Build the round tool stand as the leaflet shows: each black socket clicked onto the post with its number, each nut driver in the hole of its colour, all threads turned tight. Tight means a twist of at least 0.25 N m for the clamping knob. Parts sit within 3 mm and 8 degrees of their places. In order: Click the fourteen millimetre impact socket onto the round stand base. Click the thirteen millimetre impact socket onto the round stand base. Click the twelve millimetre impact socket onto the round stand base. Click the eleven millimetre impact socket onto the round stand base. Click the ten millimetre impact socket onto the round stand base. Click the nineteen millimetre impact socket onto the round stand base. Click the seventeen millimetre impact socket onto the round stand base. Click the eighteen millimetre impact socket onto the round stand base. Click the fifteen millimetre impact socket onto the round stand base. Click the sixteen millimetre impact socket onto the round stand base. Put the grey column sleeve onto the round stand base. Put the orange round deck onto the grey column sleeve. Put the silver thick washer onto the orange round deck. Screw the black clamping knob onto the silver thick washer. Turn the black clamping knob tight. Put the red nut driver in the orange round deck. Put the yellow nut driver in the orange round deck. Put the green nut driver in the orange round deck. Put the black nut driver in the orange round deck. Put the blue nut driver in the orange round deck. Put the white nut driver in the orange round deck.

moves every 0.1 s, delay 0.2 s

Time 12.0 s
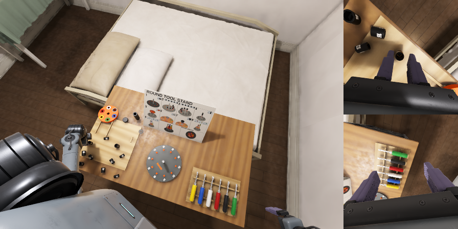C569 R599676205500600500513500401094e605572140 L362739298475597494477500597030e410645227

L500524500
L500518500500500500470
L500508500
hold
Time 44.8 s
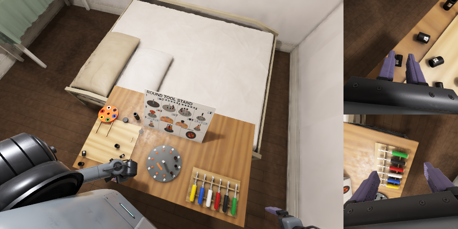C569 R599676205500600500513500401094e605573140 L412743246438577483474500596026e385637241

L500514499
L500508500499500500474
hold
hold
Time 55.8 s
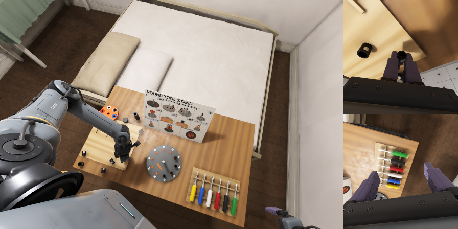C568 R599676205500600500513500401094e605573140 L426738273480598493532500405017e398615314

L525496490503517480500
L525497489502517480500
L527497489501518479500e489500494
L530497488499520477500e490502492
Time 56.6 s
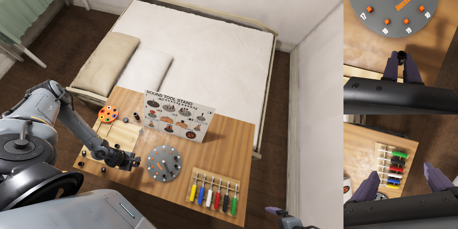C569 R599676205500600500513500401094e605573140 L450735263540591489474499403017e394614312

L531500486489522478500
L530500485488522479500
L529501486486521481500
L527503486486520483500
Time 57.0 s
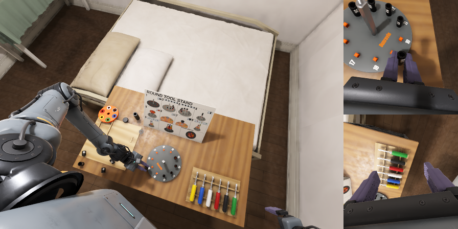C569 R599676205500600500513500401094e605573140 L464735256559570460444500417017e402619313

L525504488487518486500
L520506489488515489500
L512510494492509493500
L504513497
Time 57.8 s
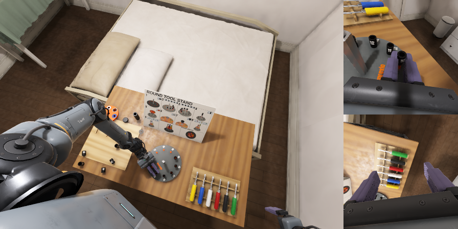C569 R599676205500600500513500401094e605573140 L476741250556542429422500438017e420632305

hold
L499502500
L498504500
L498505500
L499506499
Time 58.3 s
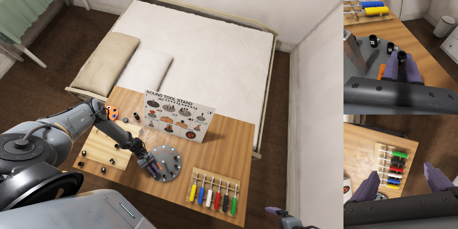C569 R599676205500600500513500401094e605573140 L475741250556542429421500438017e420633304

L500506500
L501505500
L500505501
L499507501
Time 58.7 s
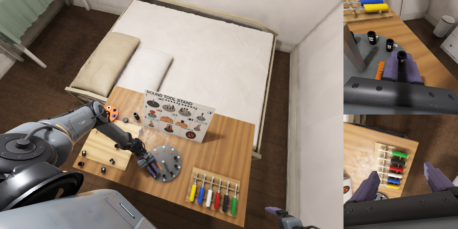C568 R599676205500600500513500401094e605573140 L475744250556542429421500438017e421635302

L499507501
L499506501
hold
hold
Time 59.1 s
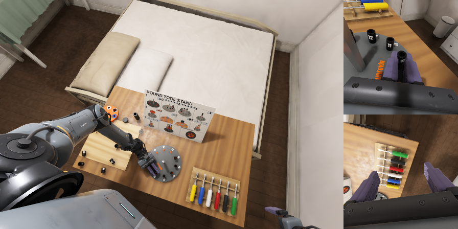C568 R599677205500600500513500401094e605573140 L475745250556541428421500438017e422636300

L499503501
hold
hold
L500500500500500500512
hold
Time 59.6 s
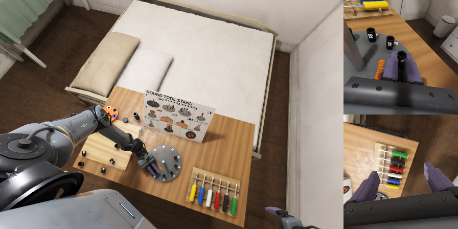C569 R599676205500600500513500401094e605573140 L475746250556541428421500438017e422637300

hold
hold
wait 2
L500499500
L499494501
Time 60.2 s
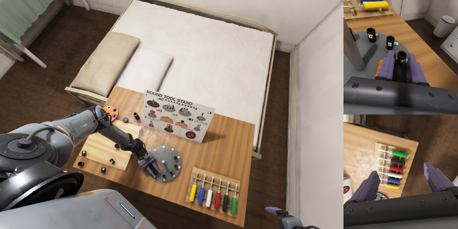C569 R599676205500600500513500401094e605573140 L475746250556541428421500438029e422637300

L499488501
L498481502501499501500
L496477503502497501500
L485481510504490504500
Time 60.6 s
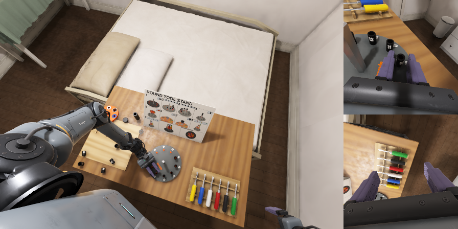C569 R599676205500600500513500401094e605573140 L475741250556542429422500438029e420632305

L474487518507481507508
L465492522508475510500
L463495525508473511500
L462497526507472512500
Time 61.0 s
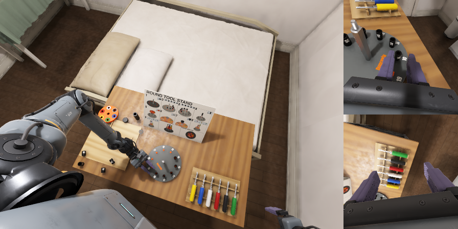C568 R599677205500600500513500401094e605573140 L465734257567554449440499420029e402622310

L461498526506472513500
L461499525505472514500
L461500525504472514500
L460501525502472515500
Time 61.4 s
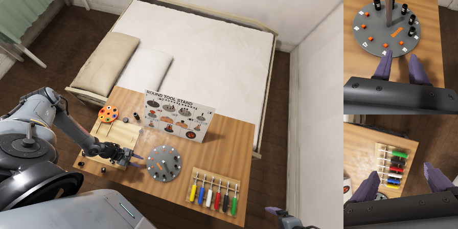C569 R599676205500600500513500401094e605573140 L448733268568572484478499402037e385614306

L460502525500472515500
L461502526498472514500
L460503525497472514500e491487501
L460504524496473514500e494487504
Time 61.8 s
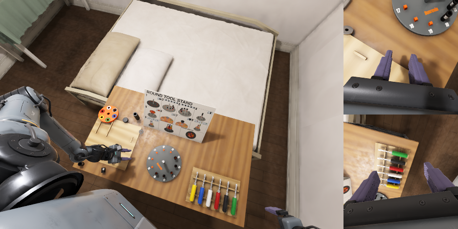C569 R599676205500600500513500401094e605573140 L430734280551585510521499402037e377608303

L463504522494474513500
L468505519494477511500
L473506516495481509500
L481507511496487506500
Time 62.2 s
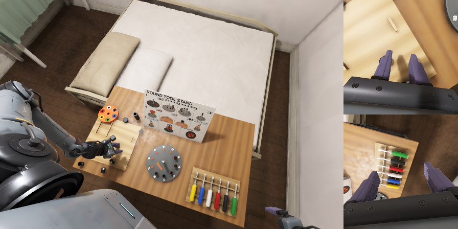C569 R599676205500600500513500401094e605572140 L414736289528594518557499418037e374602304

L488507507497492504500
L495505503
hold
L500500500500500500500
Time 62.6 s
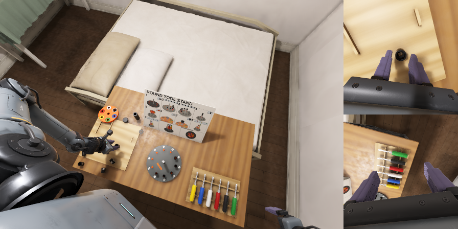C568 R599676205500600500513500401094e605573140 L408738293519597517568500427037e374601305

hold
L500502500
L502510499
L504519499
L503523499
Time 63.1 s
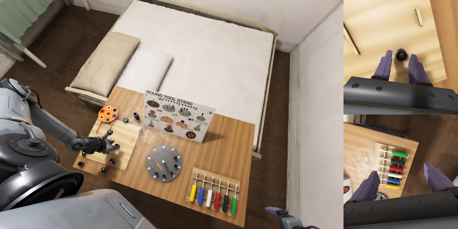C568 R599676205500600500513500401094e605573140 L408740293519597517568500427037e375603305

L501521500500500500463
L499513500
L500504500
hold
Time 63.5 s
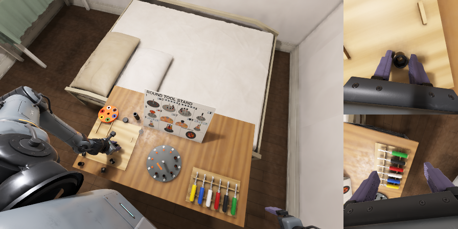C569 R599676205500600500513500401094e605573140 L409749293519597517568500427032e379610303

hold
hold
L500498500
L500491500
L501483500500499500500
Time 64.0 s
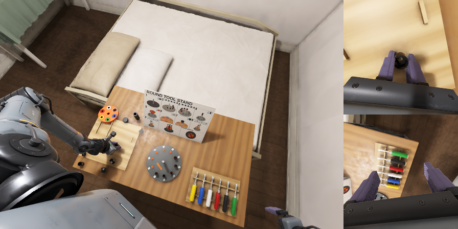C569 R599676205500600500513500401094e605573140 L409748292519597517568500427027e379610303

L507478496500496500500
L517477491500493500500
L533481482500488500500
L545487476500484500500
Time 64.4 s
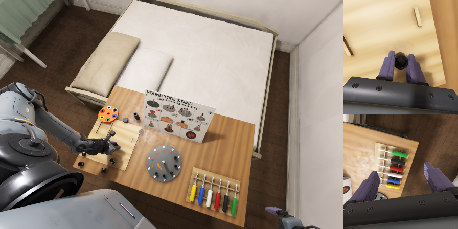C568 R599676205500600500513500401094e605573140 L412740290518597518572500431027e376605304

L551492472500482500500e516525496
L552495472500481500500e521531494
L553497471500480500500e524535489
L553499470500480500500
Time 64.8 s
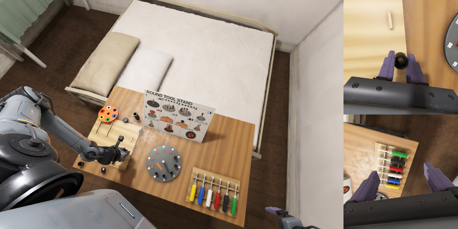C569 R599676205500600500513500401094e605573140 L433735279512597522588500452027e382614303

L553501470500480500500
L552503471500480500500
L546505474500482500500
L537508479500486500500
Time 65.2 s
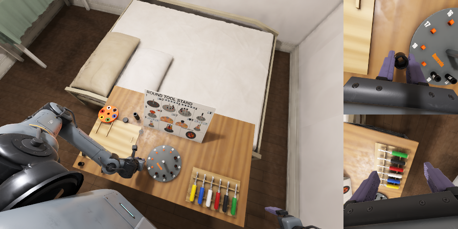C569 R599677205500600500513500401094e605573141 L457736266505597525598500481027e394631294

L522512488500492500500
L509514495500497500500
L502509499
L501503500
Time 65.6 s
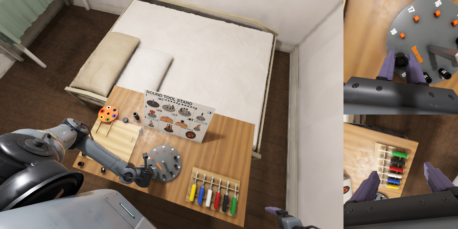C569 R599677205500600500513500401094e605573141 L467741260501597526600500495027e402639285

hold
hold
L499500500
L499502501501500500500
L498505502
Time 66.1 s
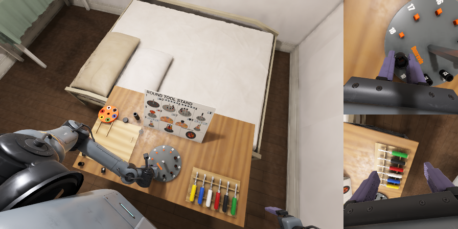C568 R599677205500600500513500401094e605573140 L468742260501597525600500495027e402640285

L499506501
L500506500
L501507500
L501507500
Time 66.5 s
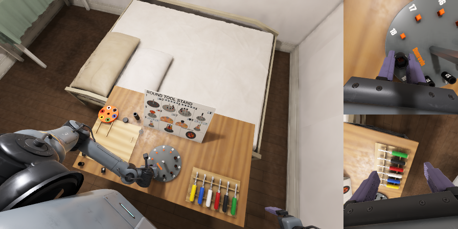C569 R599677205500600500513500401094e605573140 L467744261501596526600500495027e403640284

L500507500
hold
hold
L500506500
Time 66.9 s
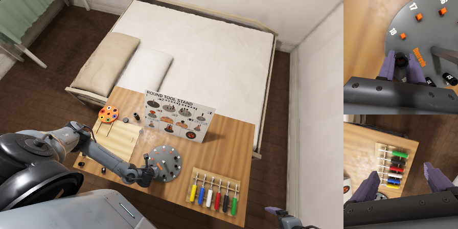C568 R599677205500600500513500401094e605573140 L467745261501596526600500495027e404641284

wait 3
L500505500500498500500
L500505500500495500500
L500504500500494500500
L500504500500494500500
L499502501501495500500
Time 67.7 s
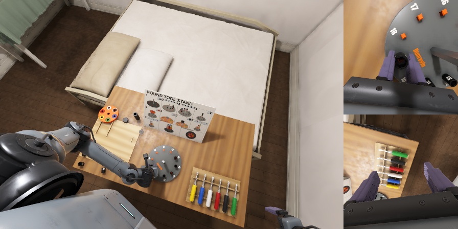C568 R599677205500600500513500401094e605573140 L468745261501596526600499500027e404641283

hold
hold
L499502501
L499504501
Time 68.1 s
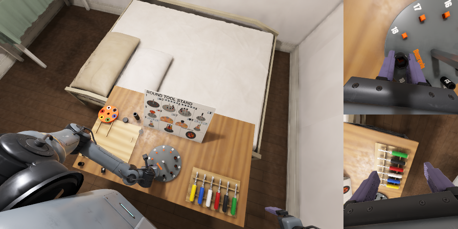C569 R599676205500600500513500401094e605573140 L468746261499596527600499504027e404641282

L499507501
L499508501
hold
L499508501
hold
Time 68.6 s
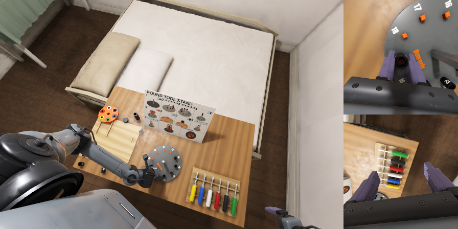C568 R599677205500600500513500401094e605573140 L468747261499596527600499505027e404642282

hold
L499507501500501500500
L499508501500502500500
L499507501500503500500
L499505501500504501500
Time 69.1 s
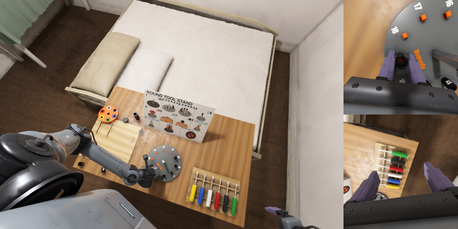C568 R599677205500600500513500401094e605573140 L468748261500596527600499504027e405642281

L499507501
L499508501
hold
hold
L500501500
